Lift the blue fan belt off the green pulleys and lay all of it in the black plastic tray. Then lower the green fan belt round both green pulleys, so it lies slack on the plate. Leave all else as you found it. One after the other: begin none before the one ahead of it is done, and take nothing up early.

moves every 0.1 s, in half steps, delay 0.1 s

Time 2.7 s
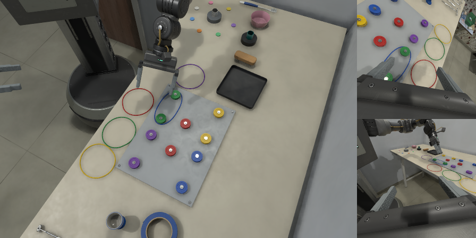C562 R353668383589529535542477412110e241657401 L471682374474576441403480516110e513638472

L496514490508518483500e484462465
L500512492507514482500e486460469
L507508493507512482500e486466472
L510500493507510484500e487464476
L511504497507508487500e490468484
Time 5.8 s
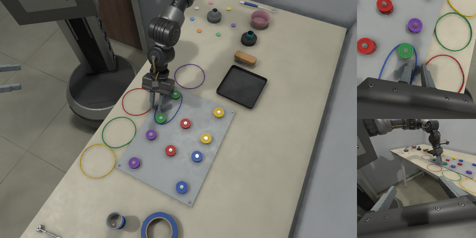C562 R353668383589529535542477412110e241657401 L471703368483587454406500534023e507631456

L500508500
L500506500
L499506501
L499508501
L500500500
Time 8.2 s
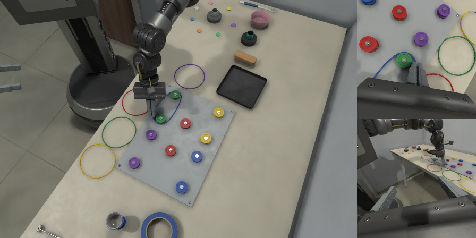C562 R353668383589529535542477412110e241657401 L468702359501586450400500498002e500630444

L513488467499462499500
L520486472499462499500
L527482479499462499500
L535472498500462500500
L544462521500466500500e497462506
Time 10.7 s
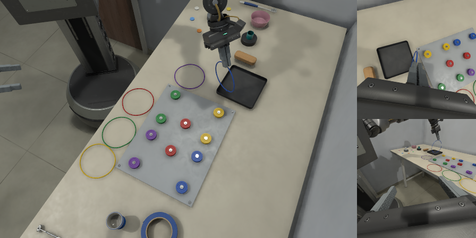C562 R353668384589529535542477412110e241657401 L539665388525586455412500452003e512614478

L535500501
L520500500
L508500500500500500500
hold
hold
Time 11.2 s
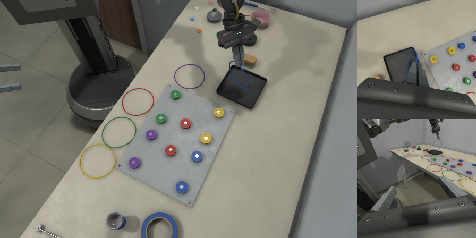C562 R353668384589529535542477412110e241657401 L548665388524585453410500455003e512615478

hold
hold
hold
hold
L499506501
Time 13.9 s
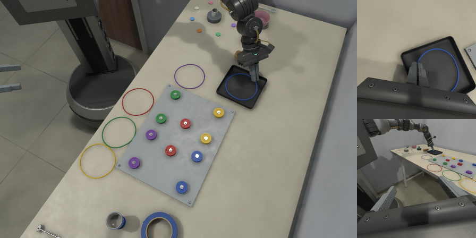C562 R353668383589529535542477412110e241657401 L572704401523584451410500456003e515633481

hold
hold
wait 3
L499484501
L497464500500498500500
L496436499500496500500
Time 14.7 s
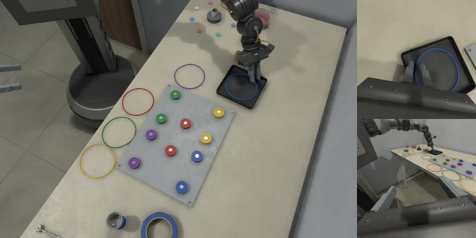C562 R353668383589529535542477412110e241657401 L572703401523584451410500456016e515633481

L490420496
L476426490501496499500
L460450483503496500500
L442476476501496501500
L426492469
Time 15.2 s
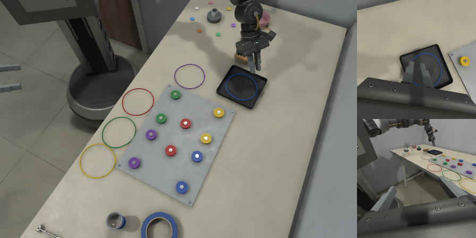C562 R353668384589529535542477412110e241657401 L567687399525584453412500453016e515627483

L411500465501496501500
L399500459
L394500457501496501500e494486477
L392500458500496500503e493482470
L392500458500496500500e489476458
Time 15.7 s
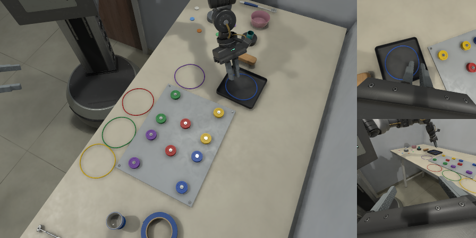C562 R353668384589529535542477412110e241657401 L544686390526585454413500450016e514626481

L392500458501496501500e484476448
L394500457501496501500
L391500457501496501500
L392500458501496501500
L392500458501496501500
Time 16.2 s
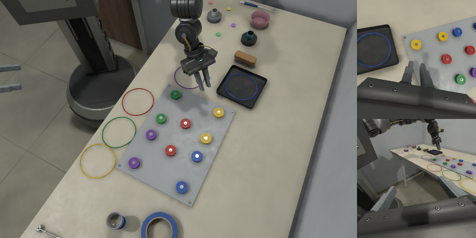C562 R353668383589529535542477412110e241657401 L516686379528585456415500447019e510620468

L394500457501496501500
L394500457501494501500e450472417
L395500458e443474415
L394500459501496501503e437474418
L399504462501496501500e430470422
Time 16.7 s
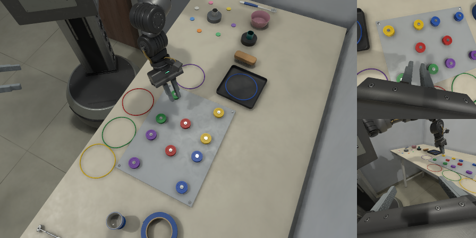C562 R353668383589529535542477412110e241657401 L485686367529586458418500443019e495613443

L407512464500496500500e428472428
L409528464500496500500
L409544464501496501500
L415556466501496501500
L426558472500496500500
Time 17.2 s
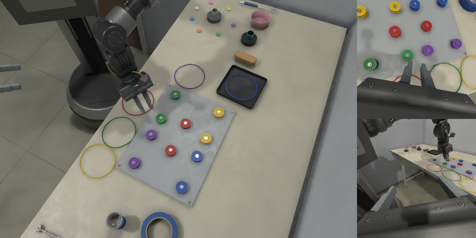C562 R353668384589529535542477412110e241657401 L463692358531586460420500440022e480611428

L445546479500496500500
L466532486
L483516494
hold
hold
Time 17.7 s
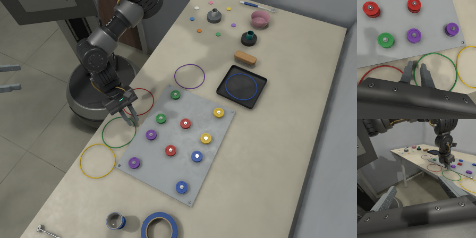C562 R353668383589529535542477412110e241657401 L450702353532586461422501438022e469617418

hold
hold
L500504503
L500508506
L499510507
L499510504
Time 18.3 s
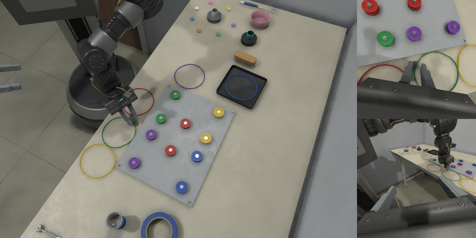C562 R353668383589529535542477412110e241657401 L450703354531586461422500438022e469618418

L499510501
L500510500
L500508500
L500508500
L500508500
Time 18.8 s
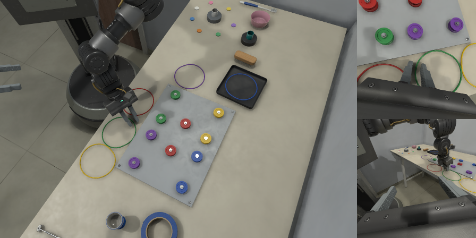C562 R353668383589529535542477412110e241657401 L450706354532586461422500438022e469619417

L500508500
L500508500
L500500500
hold
hold
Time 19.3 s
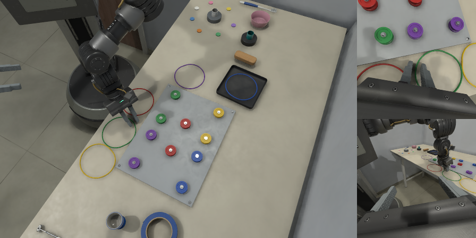C562 R353668384589529535542477412110e241657401 L450706354532586461422500438022e469620417

hold
hold
hold
L500500500499500501479
hold
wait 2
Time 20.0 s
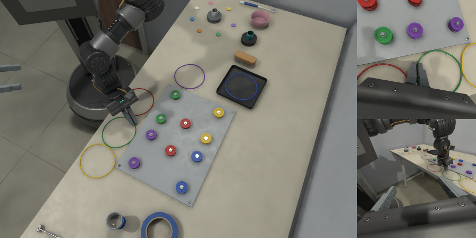C562 R353668384589529535542477412110e241657401 L450706354531586460422499438003e469620417

L500496500
L500488500
L497474497
L493458496e492470503
L486442489e475448500
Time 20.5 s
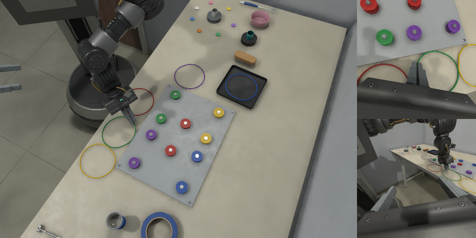C562 R353668383589529535542477412110e241657401 L450703354531586460422499438003e469618418

L477428483e466440500
L465420473e455446495
L455420463e439446490
L446428455e422446488
L439440451
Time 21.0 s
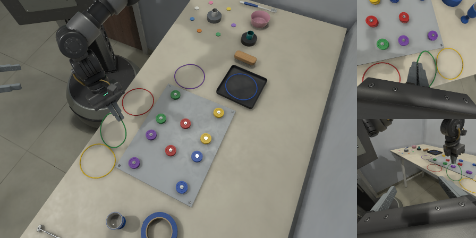C562 R353668384589529535542477412110e241657401 L440682346531586460422499438003e455602416

L439456454
L446470458
L459482465
L470490476
L483494486
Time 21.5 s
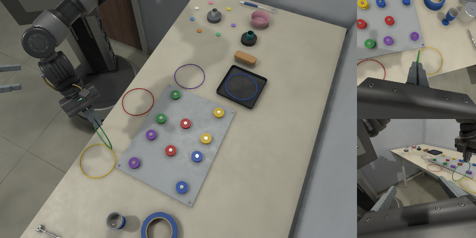C562 R353668383589529535542477412110e241657401 L428675337531586461422500438003e441600413

L493498496
L499500499
hold
hold
hold
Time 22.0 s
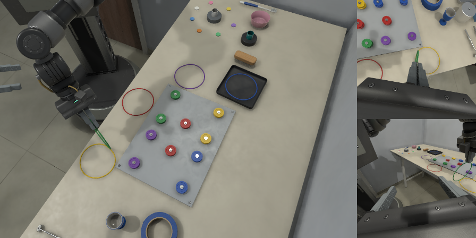C562 R353668383589529535542477412110e241657401 L426674335531586460422500438003e437601412

L509492506500498500500
L517482511500496500500
L530474518501492501500e513468518
L543472528501490501500e520462523
L554478537500488500500e537468525
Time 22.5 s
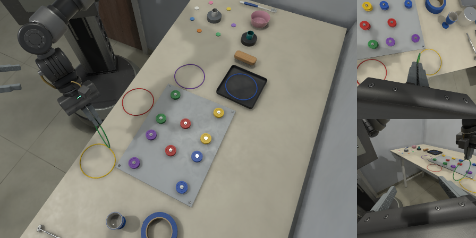C562 R353668383589529535542477412110e241657401 L431671338532587462424500435003e439598414

L562488542500488500500
L574496545500486500500
L577500548501486499500
L572502546501488499500e550480532
L568502542500488500500e543478534
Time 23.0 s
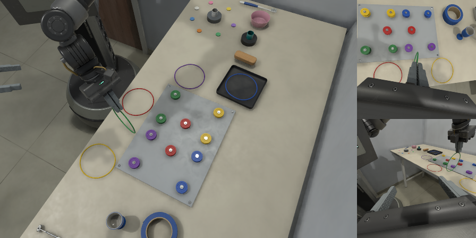C562 R353668383589529535542477412110e241657401 L448669349537586466432500427003e453592421

L562508534500490500500e541490527
L561514521501492499500
L558518501501494499500
L555520487
L551514474499498499500
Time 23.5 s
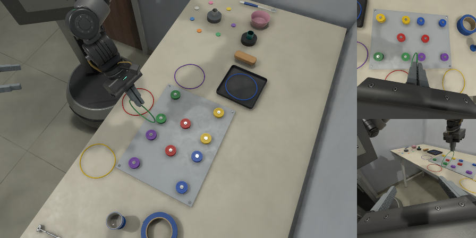C562 R353668384589529535542477412110e241657401 L464672354539586469438500422003e463591426

L548506472
L545504480
L541508496
L538516524
L536526552
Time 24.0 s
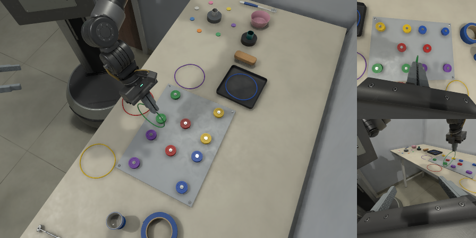C562 R353668383589529535542477412110e241657401 L476674350540586469438500422003e467596426

L534538573
L533552583501500501500
L531566579503500503500e572540544
L531576573503500503500e571556539
L530574566503500503500
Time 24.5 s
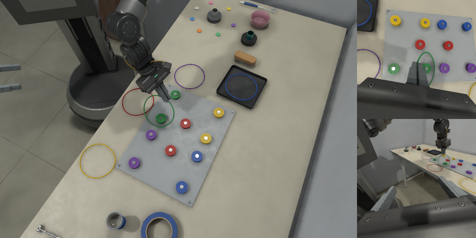C562 R353668384589529535542477412110e241657401 L485689371539587469438500422003e487604438

L529560565
L526538565501500501500
L524520564
L521508558501500501500
L519502549
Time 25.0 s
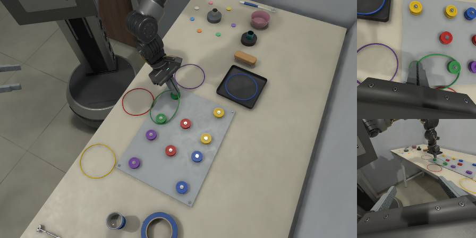C562 R353668384589529535542477412110e241657401 L492699385538587470438500422003e497610447

L513500532501500501500
L507500516
hold
hold
hold
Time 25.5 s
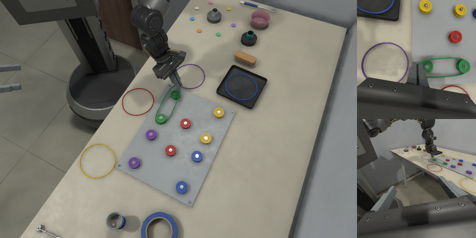C562 R353668383589529535542477412110e241657401 L494699391537588470438500422003e502611454

hold
L500504503
L500512503
L503520503500502500500
L504524501500504500500
